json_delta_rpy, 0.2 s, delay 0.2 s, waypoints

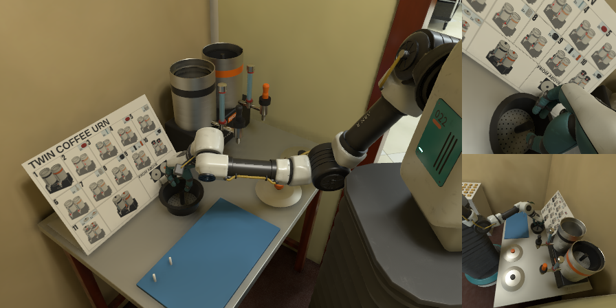R 518 -367 89, 0 0 -100, 79 -61 0, 32, tips 15 23 124, 24 70 125, 6 70 125, -10 40 66, -21 39 59. Base. Camera 406 390 833, -4 -77 -64, -100 5 1

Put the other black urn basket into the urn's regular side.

{"arm": {"position": {"x": 2.0, "y": -0.1, "z": 0.0}, "rotation": {"roll": -0.1, "pitch": -0.1, "yaw": -0.4}, "grip": 0.34, "thumb": {"thumb_x": 0.0, "thumb_y": 0.1, "thumb_z": 0.0}, "index": {"index_x": 0.7, "index_y": 1.5, "index_z": 0.0}, "middle": {"middle_x": 0.0, "middle_y": 0.8, "middle_z": 0.0}, "ring": {"ring_x": -0.1, "ring_y": 0.9, "ring_z": -0.6}, "little": {"little_x": 0.3, "little_y": 0.0, "little_z": 0.0}}, "base": {"forward": -0.3, "left": 0.6, "turn_left": 0.0}}
